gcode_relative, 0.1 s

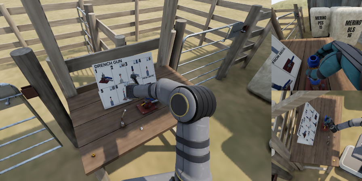R 600 -20 174, 72 -4 -69, -5 -100 1, 38, tips 13 13 104, 18 63 105, 3 64 105. Base. Camera 22 147 710, 72 -11 -68, -15 -99 0

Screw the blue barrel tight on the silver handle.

G91 G1 X0.4 Y-0.1 Z-0.2 A-0.1 B0.0 C9.7 S38.4
